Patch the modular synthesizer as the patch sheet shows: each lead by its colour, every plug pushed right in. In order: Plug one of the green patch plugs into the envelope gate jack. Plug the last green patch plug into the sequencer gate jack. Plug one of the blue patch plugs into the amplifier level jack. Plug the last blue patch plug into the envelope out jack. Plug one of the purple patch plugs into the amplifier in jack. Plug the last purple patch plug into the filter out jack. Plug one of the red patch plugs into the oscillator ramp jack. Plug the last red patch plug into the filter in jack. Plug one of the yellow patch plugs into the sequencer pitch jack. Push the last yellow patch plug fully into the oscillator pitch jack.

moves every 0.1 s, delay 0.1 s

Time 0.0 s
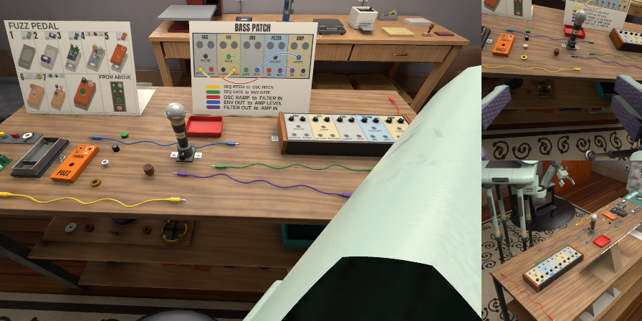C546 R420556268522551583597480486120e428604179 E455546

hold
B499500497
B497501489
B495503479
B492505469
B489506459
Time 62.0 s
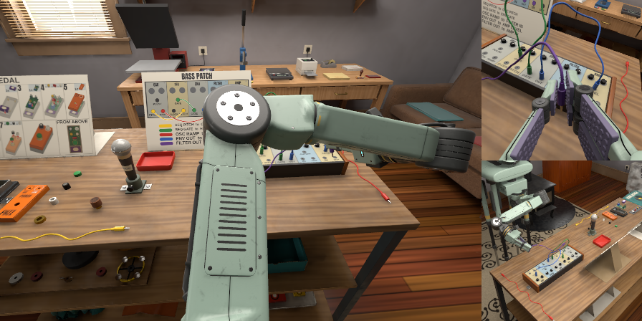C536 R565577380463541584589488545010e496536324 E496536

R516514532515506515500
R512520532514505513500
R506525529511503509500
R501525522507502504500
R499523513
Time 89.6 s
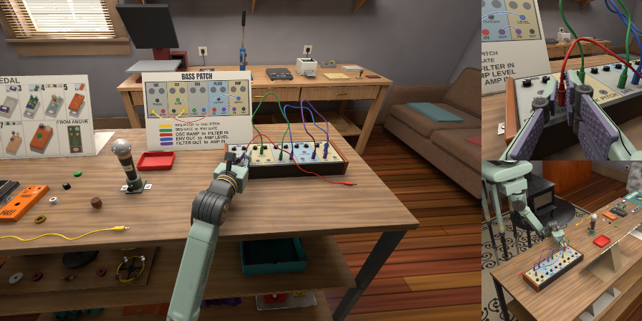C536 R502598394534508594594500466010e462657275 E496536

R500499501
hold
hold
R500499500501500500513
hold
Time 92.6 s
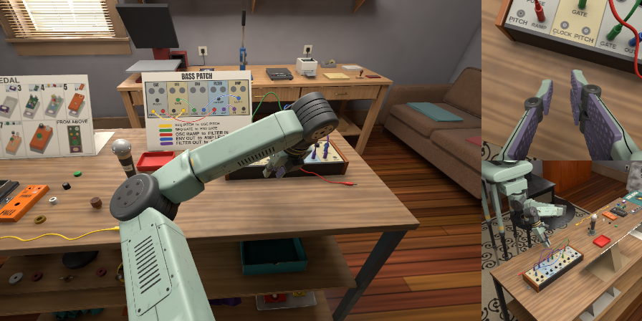C536 R524596372480589541593503538023e455575325 E496536

R540496504492482497500e545471513
R541498506493483497500e546475510
R540498507494482498500e547474506
R540497507494482497500e547475502
R540496507495483496500e546480500
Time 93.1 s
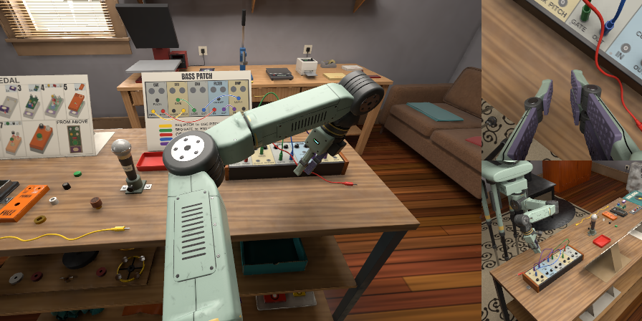C536 R546594374473595517573509567023e481557331 E496536

R539496508496482495500e544482497
R538498509496482493500e541487496
R537498510497481490500
R536500510498481488500
R533503509499481485500
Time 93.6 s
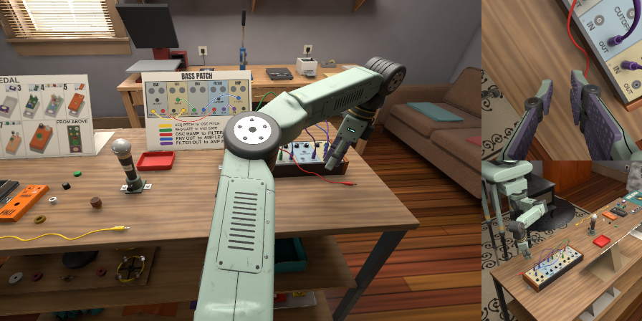C536 R567592379480598500547510588023e505549330 E496536

R530506508501482484500
R523513507502485485500
R515522505502490489500
R507525504502495494500
R503522502501498497500
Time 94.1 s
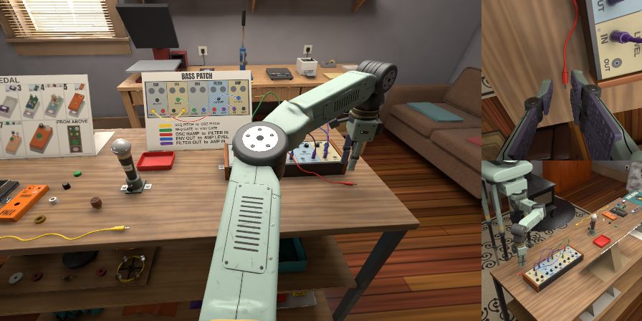C536 R582597382506600498519501598023e507555332 E496536

R500513500
R500506500
R500501500
hold
hold
R500510500
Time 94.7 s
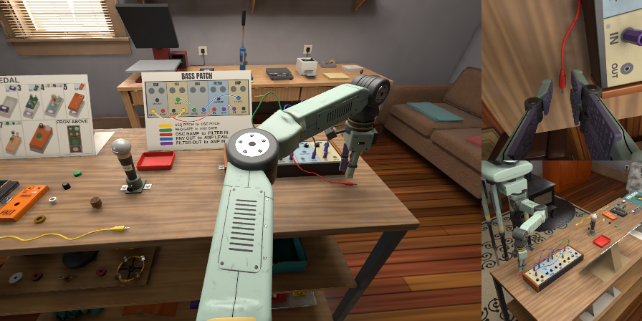C536 R583603383509600499517500598023e504558333 E496536

R500520501
R499522501
R499517500
R500513500
R500510500500499500496
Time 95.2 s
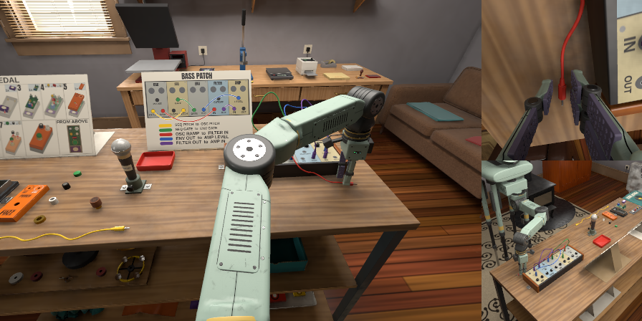C536 R582612383509600499518500598023e503562334 E496536

R500506500
R500502500500500500477
hold
hold
hold
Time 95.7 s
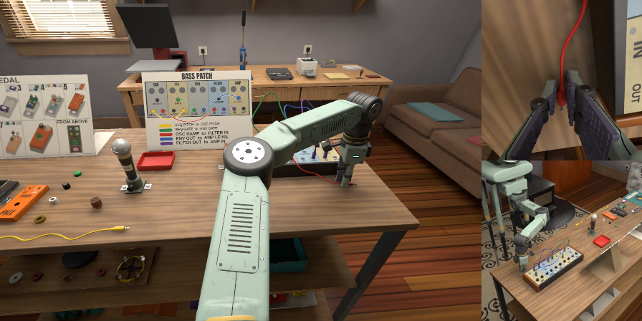C536 R582614383509600499517500599011e503563334 E496536

hold
R500501500
hold
hold
R500487500
R498473498501501502500
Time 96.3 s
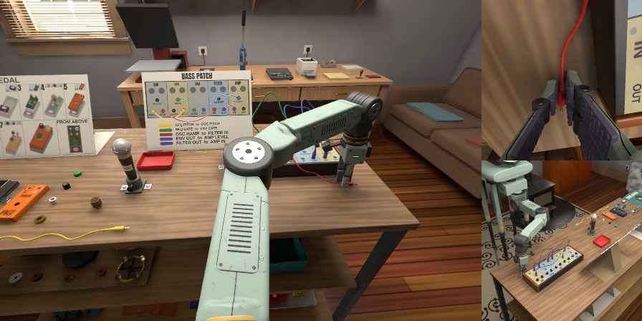C536 R582614383509600499517500599010e503564334 E496536

R492465494507504507500
R485466490512506512500
R481471488515508516500
R480477488516510518500
R480480488516511517500
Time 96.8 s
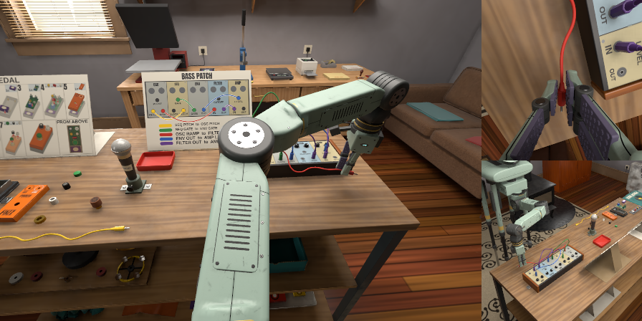C536 R577598379494599515526488596010e501550331 E496536

R479481487516511516500
R478482487516512516500e487480491
R478482488516513517500e486488494
R478483490515512516500e486492495
R478483491514513516500e484495496
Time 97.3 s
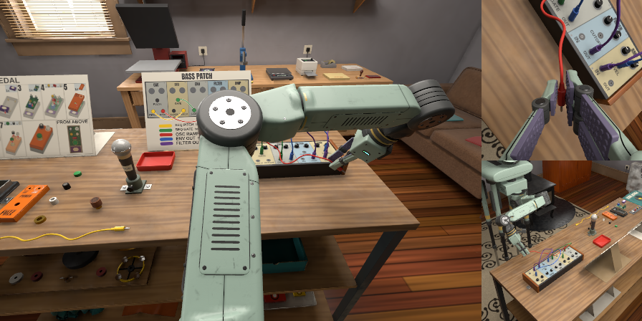C536 R565588372472583548553471580010e493538325 E496536

R479483493514514516500e483492494
R479485495514514517500e482492493
R481487499514514517500e483496495
R483489505514514517500e483501497
R487493511513513517500e486503499
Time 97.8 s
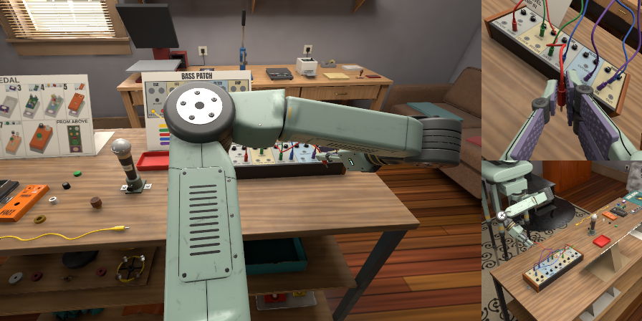C536 R553579369468556577580473553010e483535322 E496536

R491497518513513518500e489506501
R497501525513511517500e495509504
R501507531514510516500e502507504
R505514537513507514500
R508520541511505511500
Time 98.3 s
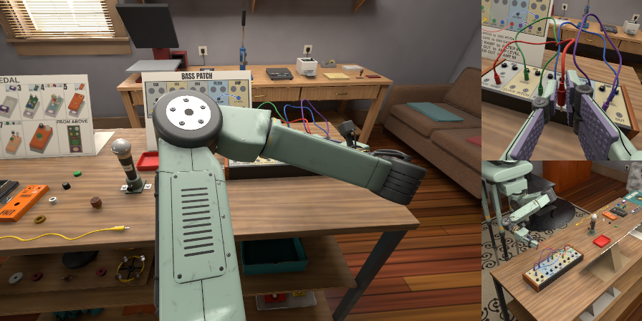C536 R550578380474524593595492529010e479538323 E496536

R507524536508503507500
R503524526
R501522514502501500500
R500517505
R501510500
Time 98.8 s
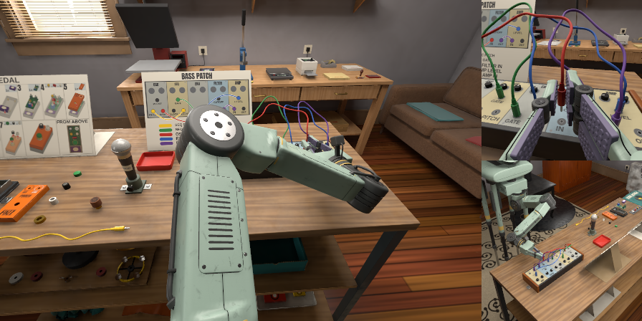C536 R552590397476508597597500524010e486546328 E496536

R500504500499500500500
hold
hold
hold
hold
